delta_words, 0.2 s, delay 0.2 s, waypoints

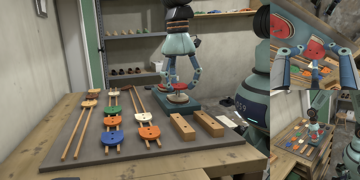R 121 139 507, 0 100 1, 11 1 -99, 51, tips 0 -33 146, 30 17 146, -28 17 146. Base. Camera 229, -2 28 96, 100 7 0

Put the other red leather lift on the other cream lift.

R down 12 tipnear 1 close 15t500515495i480489492m519490492 B500499500
